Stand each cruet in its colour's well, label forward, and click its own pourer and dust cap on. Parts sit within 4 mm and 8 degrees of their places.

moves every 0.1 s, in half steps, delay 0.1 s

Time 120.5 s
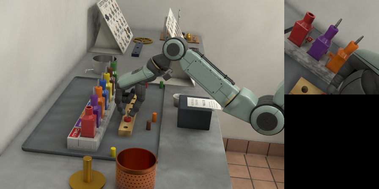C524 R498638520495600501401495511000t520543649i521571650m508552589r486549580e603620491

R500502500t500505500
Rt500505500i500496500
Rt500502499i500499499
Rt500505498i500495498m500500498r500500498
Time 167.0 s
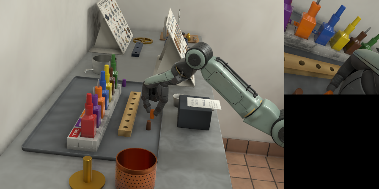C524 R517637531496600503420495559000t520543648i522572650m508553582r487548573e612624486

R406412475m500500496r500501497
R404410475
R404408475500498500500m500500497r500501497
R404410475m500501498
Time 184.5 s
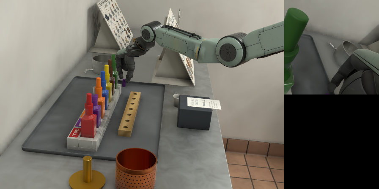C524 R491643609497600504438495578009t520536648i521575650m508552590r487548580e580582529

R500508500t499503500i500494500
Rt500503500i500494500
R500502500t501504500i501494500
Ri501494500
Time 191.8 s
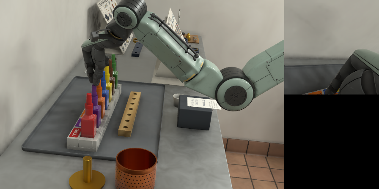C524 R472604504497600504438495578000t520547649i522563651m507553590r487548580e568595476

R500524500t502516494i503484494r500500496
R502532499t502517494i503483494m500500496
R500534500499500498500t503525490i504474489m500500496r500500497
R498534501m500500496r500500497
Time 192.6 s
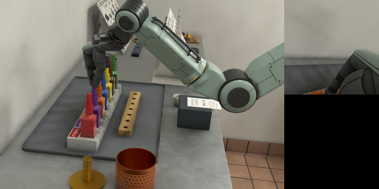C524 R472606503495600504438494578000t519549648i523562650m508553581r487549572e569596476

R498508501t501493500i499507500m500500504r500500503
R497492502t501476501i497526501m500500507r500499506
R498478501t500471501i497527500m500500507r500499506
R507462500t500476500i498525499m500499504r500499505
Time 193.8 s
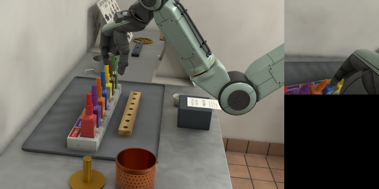C524 R488591501496600504438494578034t519519649i519593650m508553589r487548580e571598475

R506500498
hold
hold
hold
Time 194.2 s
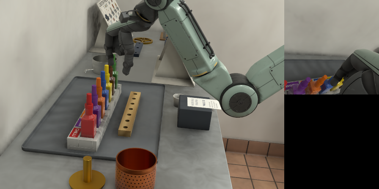C524 R489591500497600504438495578034t519519649i519593650m508553589r487548580e571599475

hold
hold
hold
hold
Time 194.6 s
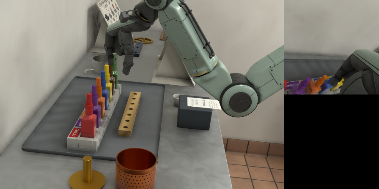C524 R489591500497600504438495578034t519519649i519593650m508553589r487548580e571599475

hold
hold
hold
hold
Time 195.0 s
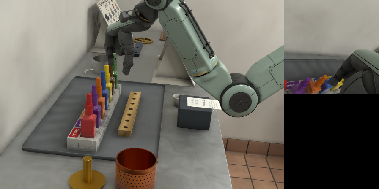C524 R489591500497600504438495578034t519519649i519593650m508553589r487548580e571599475

done
